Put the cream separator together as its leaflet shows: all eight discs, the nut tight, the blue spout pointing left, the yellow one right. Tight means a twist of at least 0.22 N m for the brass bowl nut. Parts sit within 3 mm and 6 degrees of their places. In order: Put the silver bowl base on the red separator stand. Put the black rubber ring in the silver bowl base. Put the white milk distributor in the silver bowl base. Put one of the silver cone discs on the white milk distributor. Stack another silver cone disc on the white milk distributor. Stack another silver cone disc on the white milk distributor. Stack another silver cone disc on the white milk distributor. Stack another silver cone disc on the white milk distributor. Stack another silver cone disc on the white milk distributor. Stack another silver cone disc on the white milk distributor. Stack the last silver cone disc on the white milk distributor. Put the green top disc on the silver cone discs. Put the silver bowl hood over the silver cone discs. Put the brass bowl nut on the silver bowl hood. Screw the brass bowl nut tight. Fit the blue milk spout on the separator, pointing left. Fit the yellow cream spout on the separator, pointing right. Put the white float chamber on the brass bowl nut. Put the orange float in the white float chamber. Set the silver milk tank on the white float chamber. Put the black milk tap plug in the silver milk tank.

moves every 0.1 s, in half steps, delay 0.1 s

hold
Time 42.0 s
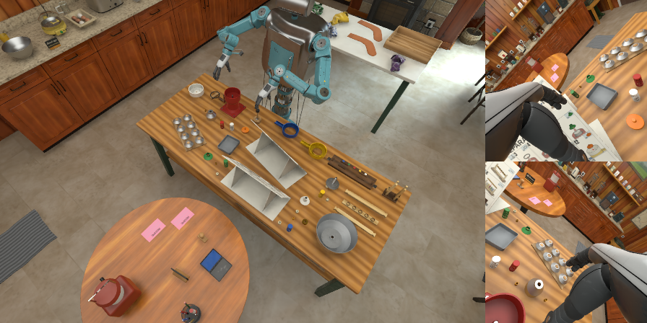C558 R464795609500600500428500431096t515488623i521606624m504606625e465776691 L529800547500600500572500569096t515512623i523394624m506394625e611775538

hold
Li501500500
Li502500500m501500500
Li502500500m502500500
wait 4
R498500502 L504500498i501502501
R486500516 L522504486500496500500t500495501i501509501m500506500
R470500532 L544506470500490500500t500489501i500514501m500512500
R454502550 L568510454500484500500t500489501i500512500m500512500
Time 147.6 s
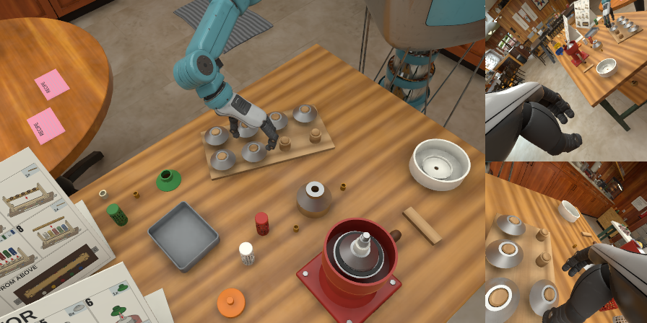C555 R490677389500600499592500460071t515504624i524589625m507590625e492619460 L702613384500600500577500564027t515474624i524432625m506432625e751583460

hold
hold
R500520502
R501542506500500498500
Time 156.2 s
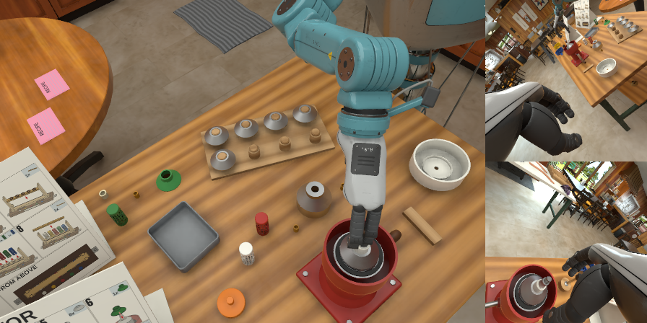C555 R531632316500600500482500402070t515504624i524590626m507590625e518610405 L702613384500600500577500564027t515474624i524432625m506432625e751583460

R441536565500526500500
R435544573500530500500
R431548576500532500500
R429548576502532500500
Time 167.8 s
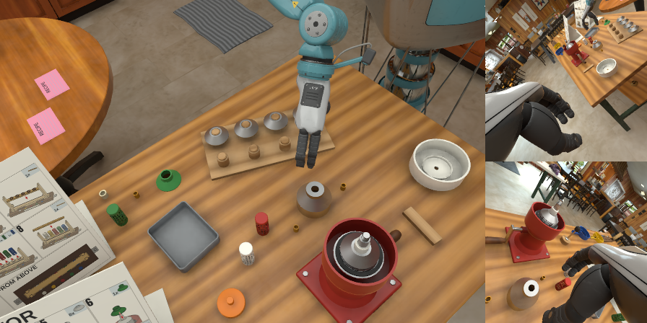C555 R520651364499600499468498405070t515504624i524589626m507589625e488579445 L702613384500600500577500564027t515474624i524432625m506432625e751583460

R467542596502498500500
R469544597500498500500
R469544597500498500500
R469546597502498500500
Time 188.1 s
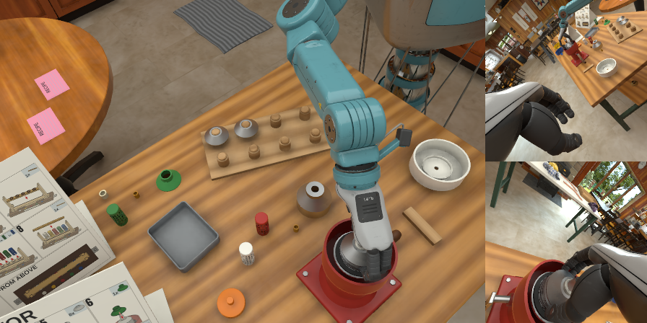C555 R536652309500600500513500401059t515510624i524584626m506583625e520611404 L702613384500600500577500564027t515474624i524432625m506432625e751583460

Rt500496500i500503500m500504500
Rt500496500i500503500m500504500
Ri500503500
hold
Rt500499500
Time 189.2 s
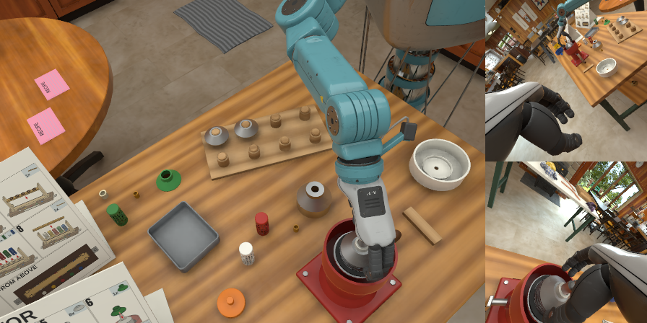C555 R536646309500600500510500401070t515504625i524589626m507590625e520609403 L702613384500600500577500564027t515474624i524432625m506432625e751583460

R488428521500512500500
R480456538500510500500e460484524
R478484540500508500500
R480502538500506500500
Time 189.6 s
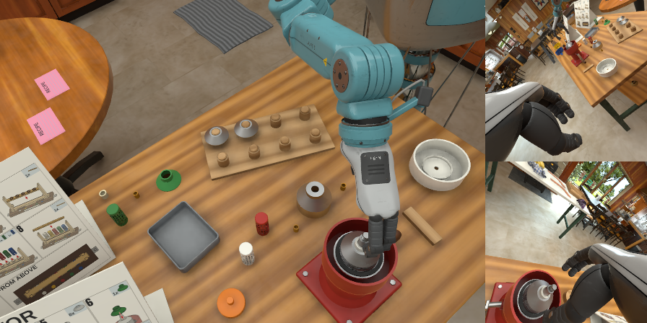C555 R534631314500600500501500400071t515504625i524590626m507590625e516604405 L702613384500600500577500564027t515474624i524432625m506432625e751583460

R474516549502508500500
R464524568502510500500
R455532582500512498500
R453538589500514498500
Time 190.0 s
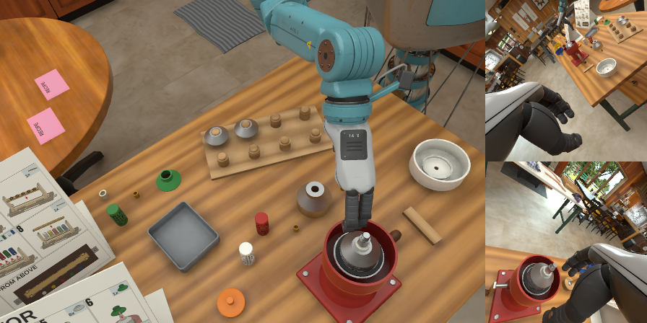C555 R529634324499600500495500400071t515504625i524590626m507590625e506605415 L702613384500600500577500564027t515474624i524432625m506432625e751583460

R453542589502516500500
R453544589502516500500
R453544591502514500500
R453542591502514500500
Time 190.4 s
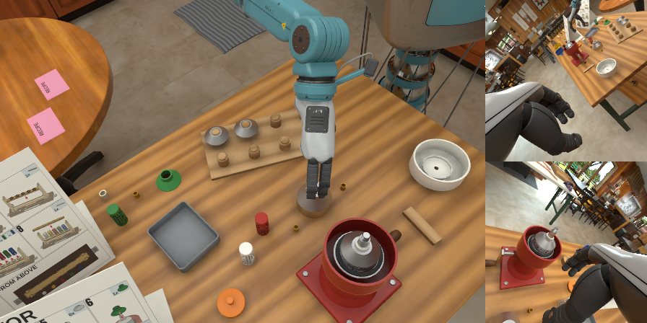C555 R519642343500600499484499401071t515504625i524590626m507590625e492599434 L702613384500600500577500564027t515474624i524432625m506432625e751583460

R453542589502514500500
R453544589501516498500
R451544591501516498500e497424558
R451544591500516500500e502440551
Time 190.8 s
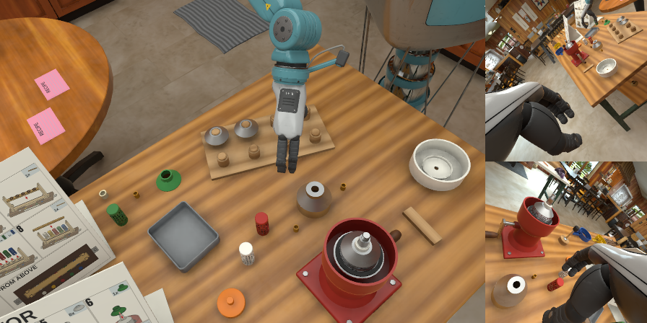C555 R509651362500600500474500404071t515504625i524590626m507590625e487580450 L702613384500600500577500564027t515474624i524432625m506432625e751583460

R451544589500514500500
R453544591502514500500
R453544589502516500500
R453544589500516500500
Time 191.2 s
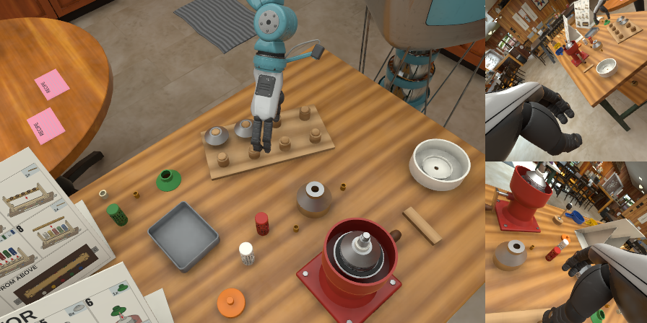C555 R499661382500600500464500407071t515504625i524590626m507590625e488569460 L702613384500600500577500564027t515474624i524432625m506432625e751583460

R453548589500516500500
R456552584502516500500
R461552573502514500500
R468546559500510500500
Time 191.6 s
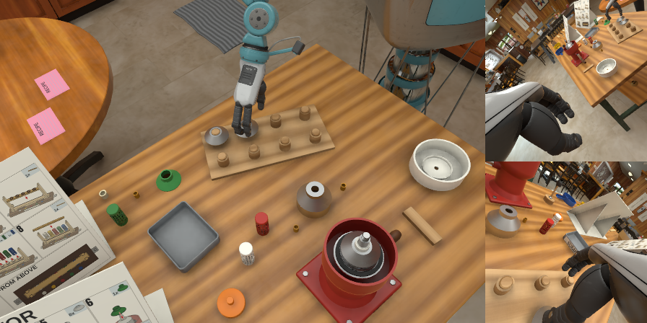C555 R489671400500600500453500412071t515504625i524590626m507590625e488568468 L702613384500600500577500564027t515474624i524432625m506432625e751583460

R481528535
hold
hold
R500500500
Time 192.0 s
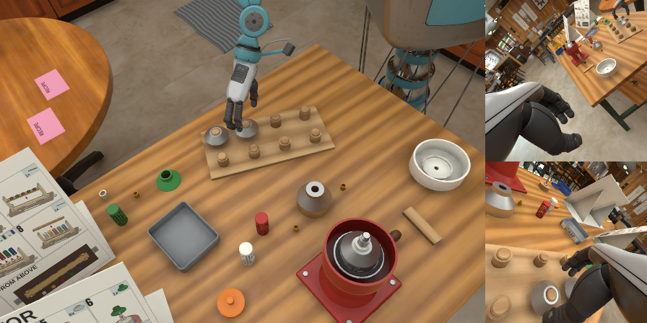C555 R485677408500600499449500414071t515504625i524590626m507590625e488571472 L702613384500600500577500564027t515474624i524432625m506432625e751583460

hold
R500510500
R501528498500502502500
R501544498499502502500
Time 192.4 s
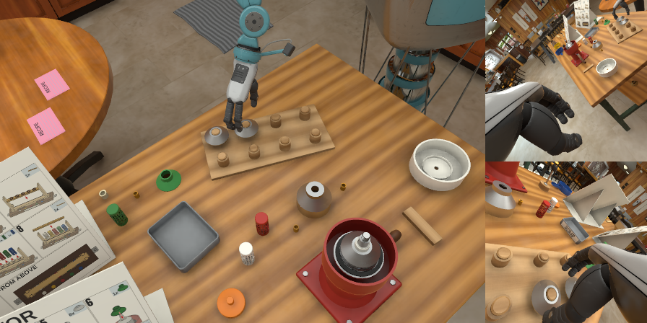C555 R485678408500600500449500414071t515504625i524590626m507590625e487571472 L702613384500600500577500564027t515474624i524432625m506432625e751583460

R504552499
R502546500
R502530500
R500516500
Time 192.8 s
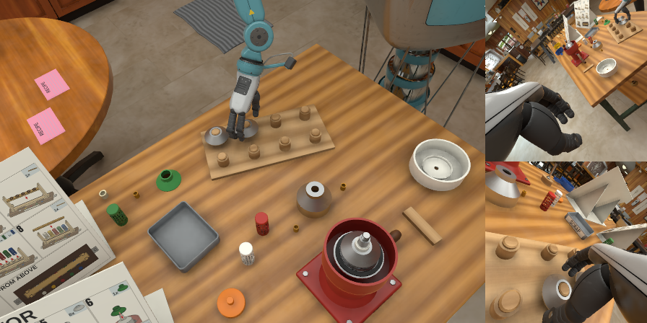C555 R486687408499600499448499414071t515504625i524590626m507590625e486579467 L702613384500600500577500564027t515474624i524432625m506432625e751583460

hold
hold
hold
Rt500504500i500496500m500495500
hold
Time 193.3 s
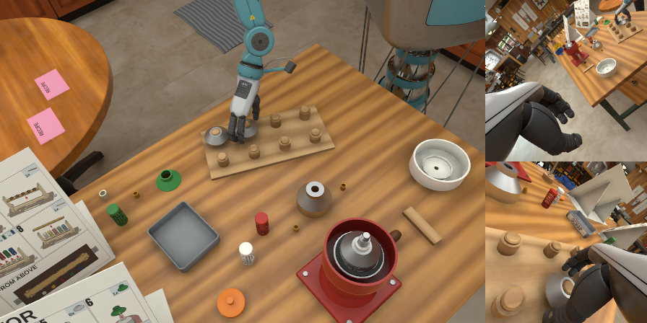C555 R486689408499600499448499414071t515504625i524590626m507590625e486581466 L702613384500600500577500564027t515474624i524432625m506432625e751583460

Rt500504500i500496500m500495500
Rt500501500i500501500m500500501
Ri499500500m500499500
Rt500501500i500499500m500498500
Ri499500500m500499500
hold
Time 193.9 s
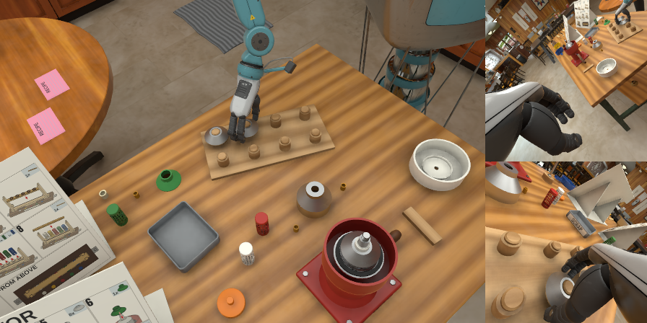C555 R486689408499600499448499414062t515508625i523586626m507585626e486580466 L702613384500600500577500564027t515474624i524432625m506432625e751583460

hold
Rm500499500
Ri501500500
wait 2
Rt500502500i500499500
R500494500
R500478500
R500458500t500502500i500499500m500498500
R503434497
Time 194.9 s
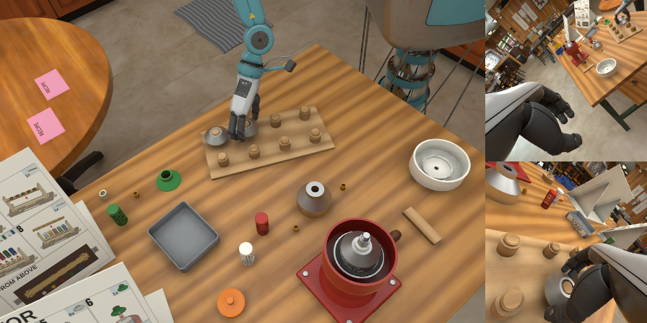C555 R486687408499600499448499414061t515509625i524586626m507584626e486579467 L702613384500600500577500564027t515474624i524432625m506432625e751583460

R506422490
R509436484t500502500
R513458474i500499500
R524466453
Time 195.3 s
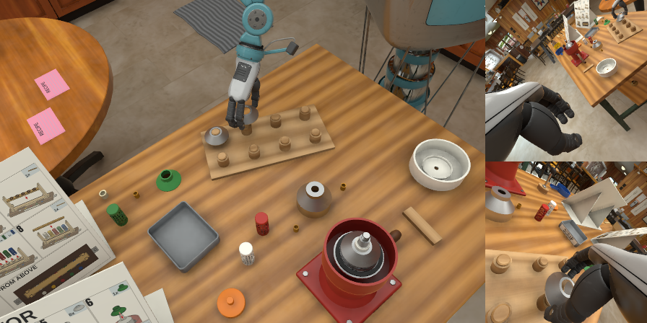C555 R487673406499600499448499414061t515509625i524585626m506584626e488569472 L702613384500600500577500564027t515474624i524432625m506432625e751583460

R535462430
R542460416
R547458409
R548458407
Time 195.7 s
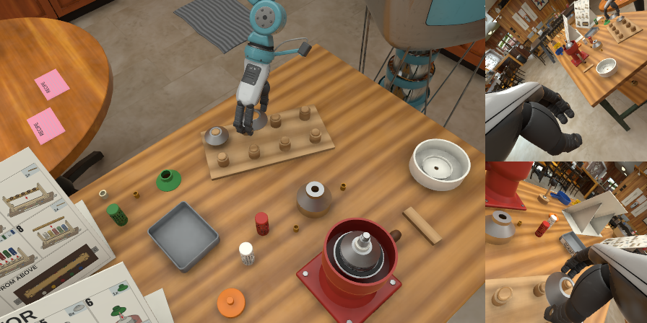C555 R493666393499600499448499414060t515509625i524584626m506584626e488569465 L702613384500600500577500564027t515474624i524432625m506432625e751583460

R546458407
R546458407
R548458407
R548458407
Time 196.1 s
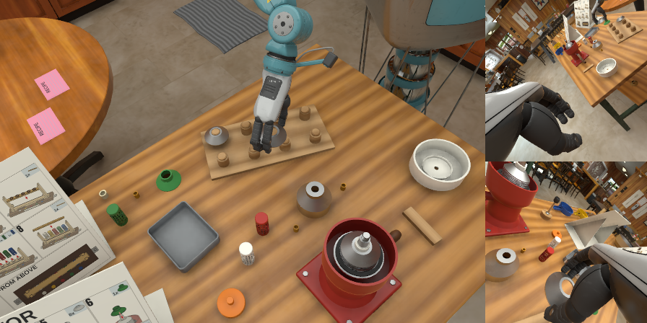C555 R503657373499600499448499414060t515509625i524584626m506584626e486578455 L702613384500600500577500564027t515474624i524432625m506432625e751583460

R548458407
R548458407
R549460409
R549460409e549554409
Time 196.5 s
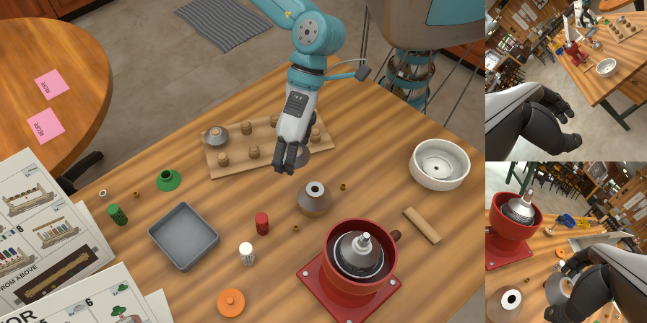C555 R513648354500600500448499414060t515509625i524584626m507584626e489594439 L702613384500600500577500564027t515474624i524432625m506432625e751583460

R548460407500500500500
R548460407
R545466411
R537472428
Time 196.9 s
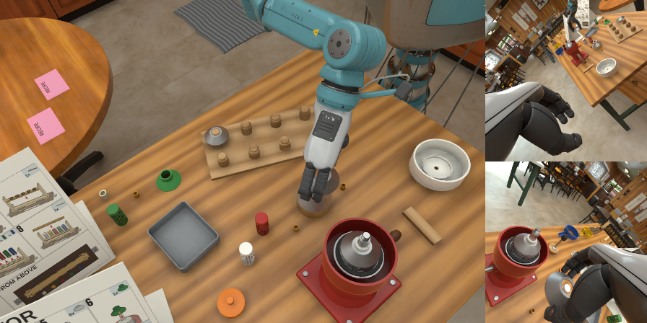C555 R523640334500600500448500414060t515509625i524584626m507584626e501603419 L702613384500600500577500564027t515474624i524432625m506432625e751583460

R527480447
R524484451
R527488447
R533496437
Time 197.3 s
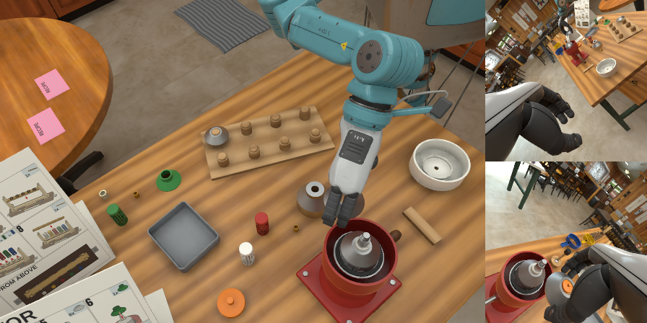C555 R530635321500600500448500414060t515509625i524584626m506584626e513604407 L702613384500600500577500564027t515474624i524432625m506432625e751583460

R534506435
R523526456
R509540484
R500532498
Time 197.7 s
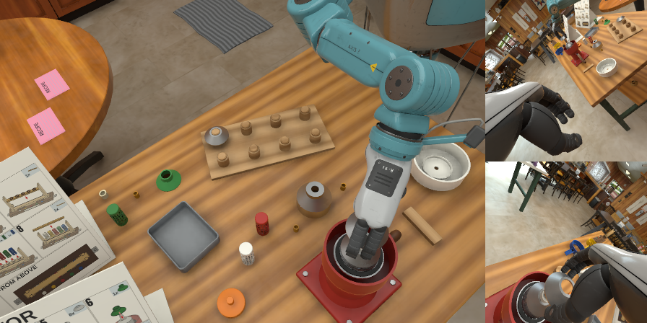C555 R536636309500600500448500414060t515509625i524584626m507584626e526603398 L703613384500600500577500564027t515474624i524432625m506432625e751583460

hold
hold
hold
R498504500
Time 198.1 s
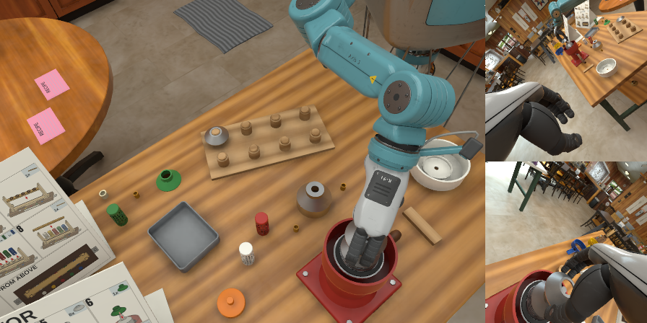C555 R536640309500600500448500414060t515509625i524584626m507584626e526605399 L702613384500600500577500564027t515474624i524432625m506432625e751583460

R499508502
R499516502
R500526500
R500534500e497506503
